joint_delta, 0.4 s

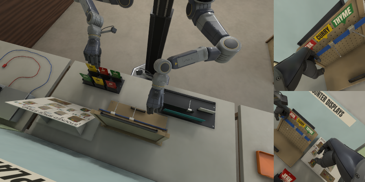R joints 79 89 -92 121 45 -38 50, 512 -236 297, 41 10 -91, 88 21 42, 5, tips 15 32 125, 16 61 125, 6 44 75, -10 40 66, -21 39 60. L joints 27 87 -95 82 43 -65 68, 643 106 220, 17 6 -98, -98 -2 -17, 13, tips 15 -27 124, 16 -67 125, 6 -43 74, -10 -41 63, -21 -39 59. Torso joints 594. Base. Camera 870 99 874, -42 -13 -90, -29 96 0

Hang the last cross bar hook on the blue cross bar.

R500498498500497500501501t500500500i499500500m500500500r500500500l500500500 L675457450623437564516501t500500500i500500500m499500499r500501502l500500500 B500500500
